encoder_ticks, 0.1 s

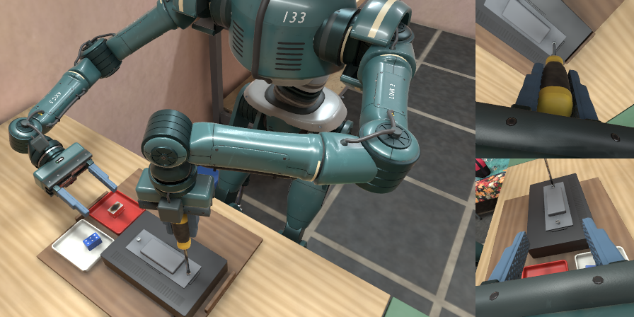R joints 49 41 -49 71 -54 72 -82, 530 -145 135, 0 93 -37, 100 0 -1, 66. L joints 90 22 -81 80 -92 98 -97, 522 86 212, 1 -1 -100, -44 90 -1, 29. Torso joints 398. Base. Camera 781 375 773, -58 -39 -72, -56 83 0
2605,2516,1487,2861,1430,2870,1113,66,3070,2298,1125,2954,1004,3165,950,29,398,0,0,2048

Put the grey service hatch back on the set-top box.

2606,2516,1487,2862,1430,2870,1114,66,3073,2300,1120,2957,1003,3165,641,0,397,0,0,2048
